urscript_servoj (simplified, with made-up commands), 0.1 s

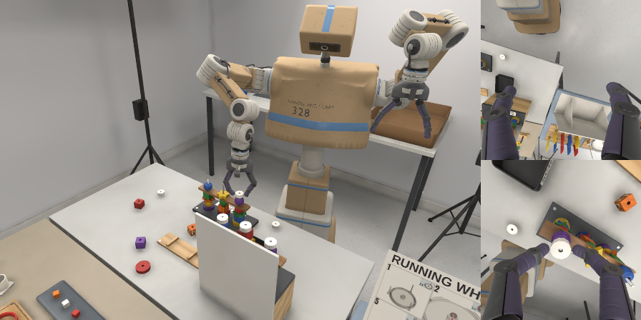R joints 114 20 -126 93 -61 20 -116, 428 -219 954, 0 0 -100, 13 -99 0, 32, tips 0 -25 146, 0 24 147. L joints 155 16 -131 86 -84 59 50, 376 251 1238, 3 0 -100, -1 100 0, 126, tips 0 75 146, 0 -74 147. Torso joints 530. Base. Camera 1353 46 1630, -84 -24 -49, -28 96 1
right: servoj([1.9863, 0.3454, -2.2013, 1.6238, -1.0635, 0.3472, -2.0259])
right: rq_move(189)
right: set_thumb([0.000, -0.025, 0.146])
right: set_index([0.000, 0.024, 0.147])
left: servoj([2.6974, 0.2857, -2.2793, 1.4924, -1.4717, 1.0228, 0.8735])
left: rq_move(0)
left: set_thumb([0.000, 0.075, 0.146])
left: set_index([0.000, -0.074, 0.147])
set_torso([0.530])
set_base([0.000, 0.000, 0.0000])

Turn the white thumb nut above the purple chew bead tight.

right: servoj([2.0195, 0.3200, -2.2703, 1.6324, -0.9939, 0.3755, -2.4928])
left: servoj([2.6965, 0.2865, -2.2783, 1.4935, -1.4710, 1.0217, 0.8748])
set_base([0.000, 0.000, -0.0002])
